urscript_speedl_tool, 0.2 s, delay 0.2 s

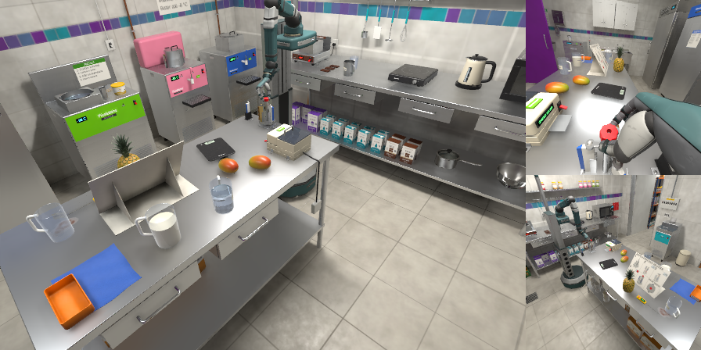R -21 738 1836, 24 82 -52, -91 0 -42, 13, tips 15 26 124, 16 65 124, 6 44 68. Base. Camera 1823, -3 59 81, 100 5 0

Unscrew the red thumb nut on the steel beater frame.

speedl(in_tool([0.001, 0.001, 0.002, 0.21, -0.48, -0.36]), a=5)
rq_move(255)
set_thumb([-0.004, -0.016, 0.010])
set_index([-0.008, 0.015, 0.010])
set_middle([0.000, 0.000, -0.005])
set_base([0.000, 0.000, 0.00])
